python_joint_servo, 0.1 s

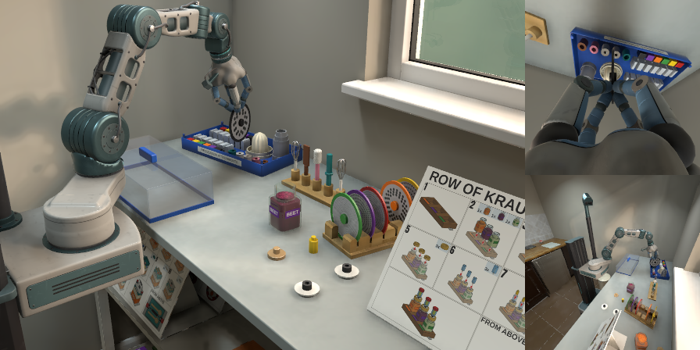R joints -51 32 27 77 0 55 -50, 663 302 196, 33 11 -94, 33 92 22, 8, tips 0 -13 157, 13 0 157, 0 13 157, -13 0 157. Torso joints 588. Base. Camera -302 -1128 701, 55 74 -39, 80 -60 -1
arm.servo_j([-0.888, 0.551, 0.469, 1.352, 0.009, 0.965, -0.868])
arm.gripper.move(0.008)
arm.move_thumb(0.000, -0.013, 0.157)
arm.move_index(0.013, 0.000, 0.157)
arm.move_middle(0.000, 0.013, 0.157)
arm.move_ring(-0.013, 0.000, 0.157)
torso.move(0.588)
base.move(0.000, 0.000, 0.000)

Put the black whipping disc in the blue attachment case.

arm.servo_j([-0.916, 0.457, 0.600, 1.209, 0.148, 0.928, -0.764])
arm.gripper.move(0.000)
arm.move_thumb(0.000, -0.009, 0.155)
arm.move_index(0.007, 0.000, 0.154)
arm.move_middle(0.000, 0.007, 0.153)
arm.move_ring(-0.008, 0.000, 0.155)
